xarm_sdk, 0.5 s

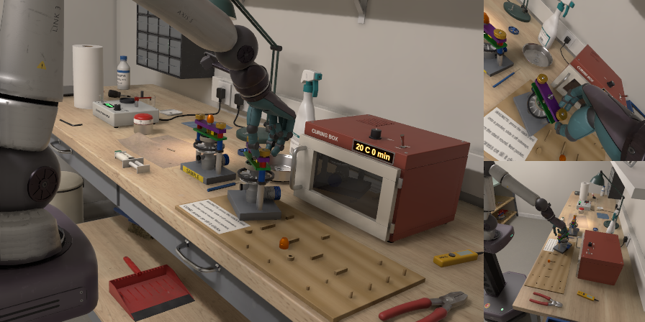R 548 59 160, -1 0 -100, 99 14 -1, 31, tips 14 24 124, 24 70 126, 6 70 126, -10 40 66, -22 39 59. Base. Camera -97 -702 456, 58 75 -31, 80 -59 7
arm.set_servo_cartesian([547.6, 58.8, 159.8, -179.5, 0.0, 97.9])
arm.set_gripper_position(276)
arm.move_thumb(14.5, 23.7, 124.2)
arm.move_index(24.2, 69.9, 125.8)
arm.move_middle(6.0, 69.9, 125.6)
arm.move_ring(-9.7, 40.0, 65.9)
arm.move_little(-21.5, 39.2, 59.4)
base.move(0.0, 0.0, 0.0)

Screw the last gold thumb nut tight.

arm.set_servo_cartesian([547.9, 58.5, 160.8, -180.1, 0.0, 133.7])
arm.set_gripper_position(222)
arm.move_thumb(15.5, 28.7, 124.3)
arm.move_index(23.2, 68.7, 125.0)
arm.move_middle(6.0, 63.9, 125.6)
arm.move_ring(-9.7, 39.9, 65.9)
arm.move_little(-21.3, 39.1, 59.1)
